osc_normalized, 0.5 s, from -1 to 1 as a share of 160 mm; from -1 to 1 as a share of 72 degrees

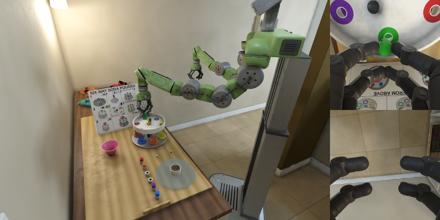R 495 -480 193, 0 0 -100, 75 66 0, 34, tips 19 -25 130, 18 25 130, -18 24 130, -18 -25 130. L 666 200 162, 0 0 -100, 72 70 0, 12, tips 18 14 146, 18 -14 146, -18 -5 146, -18 5 146. Base. Camera 139 1122 719, 34 -82 -46, -93 -38 -1

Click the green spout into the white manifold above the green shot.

[0.000, 0.000, 0.000, 0.000, 0.000, 0.000, 0.46, 0.000, 0.000, 0.000, 0.000, 0.000, 0.000, 0.000, 0.000, 0.000, 0.000, 0.000, 0.000, 0.000, 0.010, 0.000, 0.000, 0.000, 0.000, 1.00, 0.000, 0.000, 0.000, 0.000, 0.000, 0.000, 0.000, 0.000, 0.000, 0.000, 0.000, 0.000, 0.000, 0.000, 0.000]
